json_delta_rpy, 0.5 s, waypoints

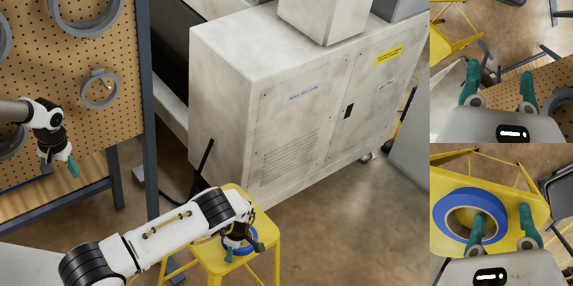R 453 -424 666, 0 1 -100, -97 26 0, 58. L 400 49 968, 0 0 -100, 0 100 0, 72. Camera -383 -458 1945, 70 9 -71, 18 -98 5

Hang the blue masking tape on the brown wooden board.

{"right": {"position": {"x": 0.0, "y": -0.2, "z": 0.0}, "grip": 0.00}, "left": {"position": {"x": 0.1, "y": 0.0, "z": 0.1}}}
